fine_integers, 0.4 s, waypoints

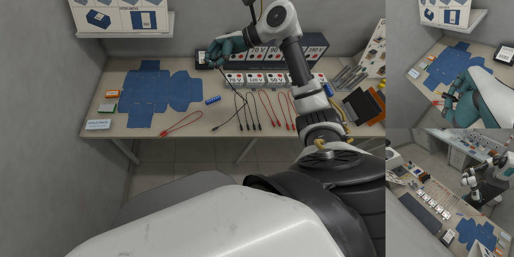R 452 -224 352, -23 73 -64, 96 8 -25, 0, tips 18 35 107, 19 55 108, 6 45 62, -10 43 55, -22 42 50. Base. Head -20 60. Camera 55 -28 714, 46 -17 -87, -34 -94 0
45183,-22438,35203,-16622,-16115,-4827,13,1824,3476,10661,1875,5451,10791,648,4527,6229,-988,4288,5533,-2194,4160,5022,0,0,0,-3501,10507

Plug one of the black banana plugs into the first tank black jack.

48238,-23396,33406,-16778,-14610,-5330,0,2126,5931,9008,2486,3152,8644,649,4582,6154,-1001,4284,5519,-2152,4159,5027,4,-7,0,-3499,10505
